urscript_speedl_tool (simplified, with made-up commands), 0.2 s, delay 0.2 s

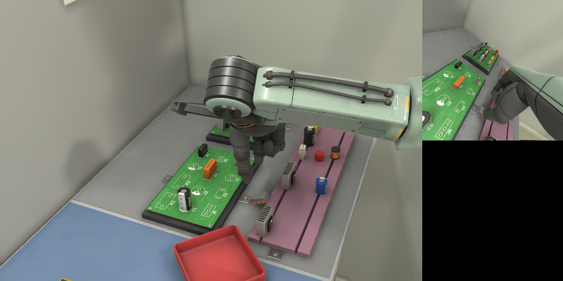R 43 520 677, -1 100 0, 44 0 90, 22, tips 19 28 149, 20 85 150, 8 52 89, -13 49 79. Base. Camera 603, -4 56 83, 100 7 0

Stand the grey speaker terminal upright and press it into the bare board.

speedl(in_tool([-0.008, 0.000, 0.011, 0.00, 0.00, 0.00]), a=5)
rq_move(207)
set_thumb([-0.003, -0.013, 0.004])
set_index([-0.004, 0.012, 0.003])
set_middle([0.000, 0.002, 0.005])
set_ring([0.000, -0.005, 0.003])
set_base([0.000, 0.000, 0.00])
